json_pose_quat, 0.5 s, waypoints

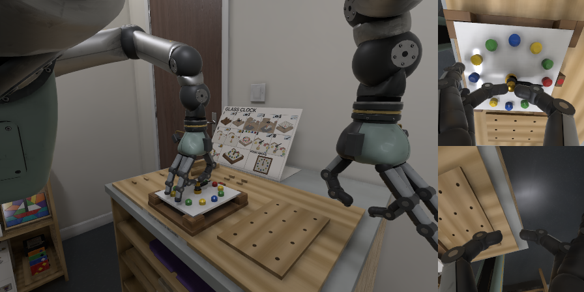R 478 -396 124, -1 0 -100, -24 -97 0, 24, tips 0 -22 129, 23 103 129, 0 20 131, -23 101 131. L 429 -32 77, 0 0 -100, 100 0 0, 7, tips 0 14 129, 23 -78 145, 0 -11 131, -23 -77 145. Base. Camera 93 -452 303, 69 69 -22, 71 -71 0
{"right": {"position": [0.478, -0.396, 0.124], "rotation": [0.001, 0.992, -0.123, -0.003], "gripper": 0.024, "thumb": [0.000, -0.022, 0.129], "index": [0.023, 0.103, 0.129], "middle": [0.000, 0.020, 0.131], "ring": [-0.023, 0.101, 0.131]}, "left": {"position": [0.429, -0.032, 0.077], "rotation": [0.001, 0.708, 0.707, 0.000], "gripper": 0.007, "thumb": [0.000, 0.014, 0.129], "index": [0.023, -0.078, 0.145], "middle": [0.000, -0.011, 0.131], "ring": [-0.023, -0.077, 0.145]}, "base": [0.000, 0.000, 0.000]}

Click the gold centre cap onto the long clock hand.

{"right": {"position": [0.477, -0.396, 0.124], "rotation": [0.002, 0.992, -0.123, -0.003], "ring": [-0.023, 0.103, 0.129]}, "left": {"position": [0.430, -0.031, 0.078], "rotation": [-0.001, 0.709, 0.705, -0.002], "gripper": 0.014, "thumb": [0.000, 0.018, 0.129], "index": [0.023, -0.081, 0.144], "middle": [0.000, -0.016, 0.131], "ring": [-0.023, -0.081, 0.144]}}
